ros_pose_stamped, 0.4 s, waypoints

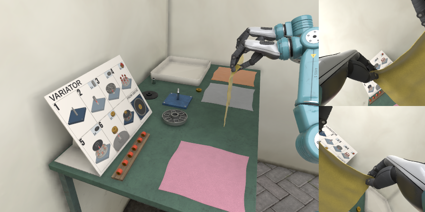R 662 -97 297, 57 3 -82, 82 2 57, 0, tips 15 40 125, 23 51 126, 4 49 125. L 655 103 297, 56 2 -83, -82 -3 -56, 0, tips 16 -39 125, 22 -51 126, 4 -46 125. Base. Camera 598 860 565, 35 -79 -50, -92 -40 0
right_pose: {position: {x: 0.6617, y: -0.0975, z: 0.2973}, orientation: {x: 0.664, y: 0.686, z: 0.216, w: 0.203}}
right_gripper: {position: 0.0000}
right_thumb: {thumb_x: 0.0154, thumb_y: 0.0402, thumb_z: 0.1245}
right_index: {index_x: 0.0231, index_y: 0.0505, index_z: 0.1257}
right_middle: {middle_x: 0.0036, middle_y: 0.0489, middle_z: 0.1246}
left_pose: {position: {x: 0.6553, y: 0.1032, z: 0.2967}, orientation: {x: -0.688, y: 0.663, z: -0.206, w: 0.212}}
left_gripper: {position: 0.0000}
left_thumb: {thumb_x: 0.0161, thumb_y: -0.0394, thumb_z: 0.1249}
left_index: {index_x: 0.0219, index_y: -0.0509, index_z: 0.1258}
left_middle: {middle_x: 0.0043, middle_y: -0.0456, middle_z: 0.1250}
base: {forward: 0.0000, left: 0.0000, turn_left: 0.000}

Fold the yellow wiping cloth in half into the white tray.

right_thumb: {thumb_x: 0.0165, thumb_y: 0.0576, thumb_z: 0.1178}
right_index: {index_x: 0.0196, index_y: 0.0378, index_z: 0.1201}
right_middle: {middle_x: 0.0042, middle_y: 0.0445, middle_z: 0.1223}
left_pose: {position: {x: 0.6554, y: 0.1033, z: 0.2968}, orientation: {x: -0.688, y: 0.663, z: -0.206, w: 0.212}}
left_thumb: {thumb_x: 0.0166, thumb_y: -0.0580, thumb_z: 0.1177}
left_index: {index_x: 0.0197, index_y: -0.0372, index_z: 0.1199}
left_middle: {middle_x: 0.0047, middle_y: -0.0405, middle_z: 0.1222}
base: {forward: 0.0109, left: -0.0043, turn_left: -0.012}
